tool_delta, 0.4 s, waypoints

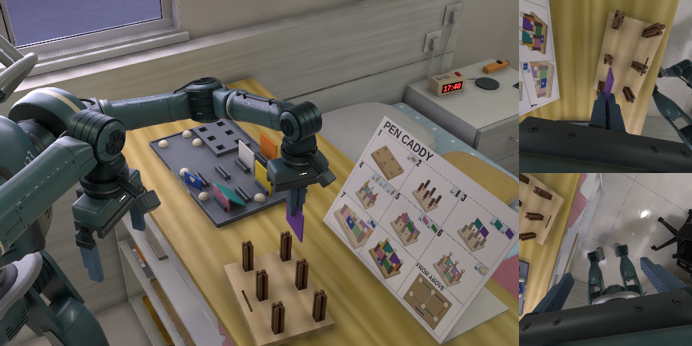R -217 649 663, 0 100 0, -37 0 -93, 110. L 77 778 907, -1 100 0, -94 -1 -35, 3. Base. Camera 980, 0 60 80, 100 -1 0

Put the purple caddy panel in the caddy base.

R500500500500500500500 L581496504501500501497 B500500500
